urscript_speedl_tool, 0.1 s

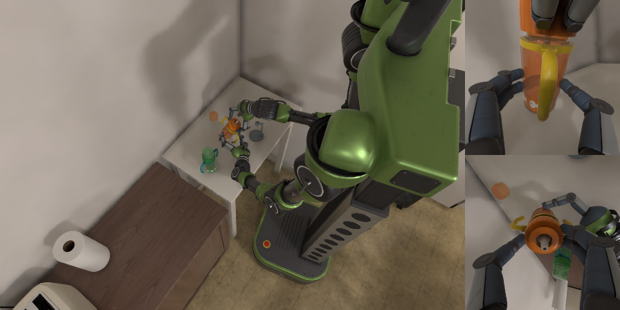R -11 1069 799, -44 89 7, 59 35 -73, 51, tips 0 -33 145, 12 35 147, -12 35 146. L -44 1153 796, -52 -17 84, 77 34 54, 55, tips 0 36 145, 12 -37 146, -12 -36 147. Camera 2048, -2 86 50, 100 2 0

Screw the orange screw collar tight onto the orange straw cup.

speedl(in_tool([0.003, 0.039, -0.036, 0.45, -0.26, 0.21]), a=5) # right
rq_move(183) # right
set_thumb([0.000, 0.000, 0.000]) # right
set_index([0.000, 0.000, 0.000]) # right
set_middle([0.000, 0.000, 0.000]) # right
speedl(in_tool([0.038, -0.022, -0.013, -0.19, 0.35, 0.41]), a=5) # left
rq_move(174) # left
set_thumb([0.000, 0.000, 0.000]) # left
set_index([0.000, 0.000, 0.000]) # left
set_middle([0.000, 0.000, 0.000]) # left
